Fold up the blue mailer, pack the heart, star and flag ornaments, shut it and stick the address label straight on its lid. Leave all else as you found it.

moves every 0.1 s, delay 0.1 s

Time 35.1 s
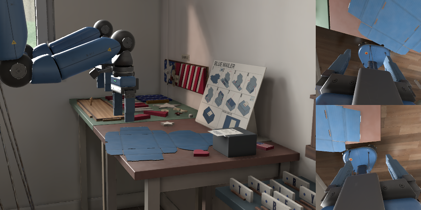C510 R475568565500600500542500409094e406526530 L448558657500600500542500409094e376524632

hold
B502501499
B506503498
B512507496
B518510494
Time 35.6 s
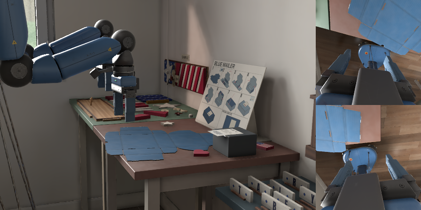C510 R476568566500600500542500409094e406526530 L449558658500600500542500409094e377524633

B524513493
B528516492
B532518490
B534519489
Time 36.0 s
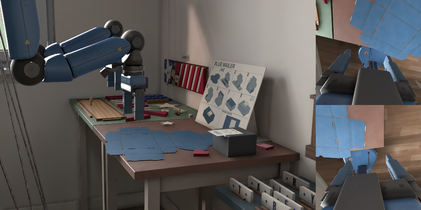C510 R483568574500600500540500408094e412526538 L459558666500600500539500408094e385524642

B535519488
B535519488
B535519489
B534518490
